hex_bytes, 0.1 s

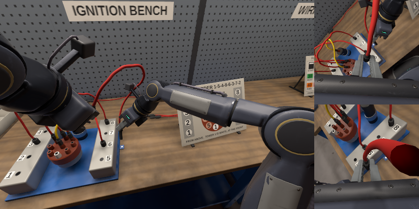R -142 378 359, -66 75 2, 39 32 86, 13. L -165 200 238, -4 79 61, 76 42 -49, 14. Base. Camera 1434, 0 60 80, 100 0 0

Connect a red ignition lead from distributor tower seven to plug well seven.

8818247F87E982A754FFF743780857804822730FFF800800800
